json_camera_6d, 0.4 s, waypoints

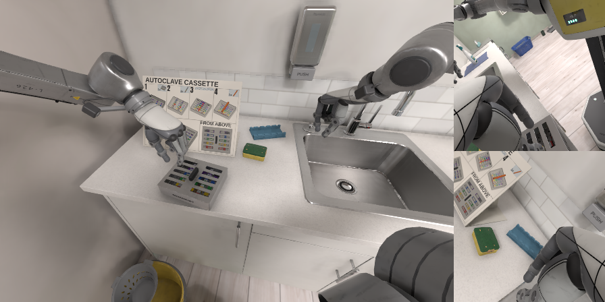R 280 -62 500, 0 76 65, -31 -62 72, 3, tips 16 37 134, 17 65 135, 7 47 80, -11 44 71. L -147 23 460, 4 79 61, -94 -18 30, 13, tips 15 -30 134, 17 -71 135, 7 -47 80, -11 -43 71. Base. Head -18 41. Camera 491, 0 -76 -65
{"right": {"position": [0.280, -0.062, 0.500], "rotation": [-0.952, 0.198, -0.234, -0.307, -0.621, 0.721], "gripper": 0.003, "thumb": [0.016, 0.037, 0.134], "index": [0.017, 0.065, 0.135], "middle": [0.007, 0.047, 0.080], "ring": [-0.011, 0.044, 0.071]}, "left": {"position": [-0.147, 0.023, 0.460], "rotation": [-0.343, 0.584, -0.736, -0.938, -0.177, 0.298], "gripper": 0.013, "thumb": [0.015, -0.030, 0.134], "index": [0.017, -0.071, 0.135], "middle": [0.007, -0.047, 0.080], "ring": [-0.011, -0.043, 0.071]}, "base": [0.000, 0.000, 0.000], "head": [-0.309, 0.710]}

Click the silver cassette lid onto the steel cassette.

{"right": {"position": [0.281, -0.062, 0.501], "rotation": [-0.952, 0.199, -0.233, -0.307, -0.621, 0.721], "gripper": 0.003, "thumb": [0.016, 0.037, 0.134], "index": [0.017, 0.065, 0.135], "middle": [0.007, 0.046, 0.079], "ring": [-0.011, 0.044, 0.070]}, "left": {"position": [-0.153, 0.021, 0.444], "rotation": [-0.346, 0.575, -0.742, -0.937, -0.176, 0.300], "gripper": 0.013, "thumb": [0.015, -0.030, 0.134], "index": [0.016, -0.071, 0.135], "middle": [0.007, -0.047, 0.080], "ring": [-0.011, -0.043, 0.071]}, "base": [0.000, 0.000, 0.000], "head": [-0.307, 0.709]}
